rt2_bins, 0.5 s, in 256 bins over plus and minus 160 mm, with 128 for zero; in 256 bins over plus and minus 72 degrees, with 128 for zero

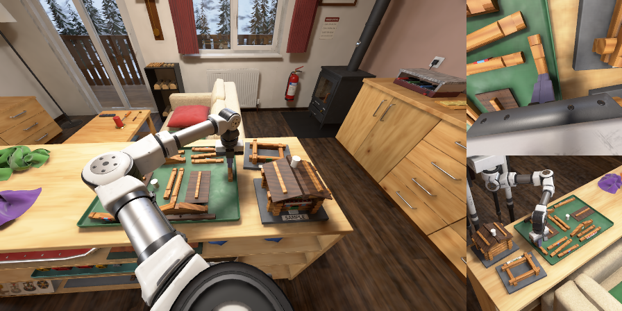R 744 6 35, 0 0 -100, 4 -100 0, 0. Base. Camera 253 -1 529, 74 -1 -67, -2 -100 0

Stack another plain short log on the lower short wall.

0 126 129 139 128 129 128 192 128 128 128
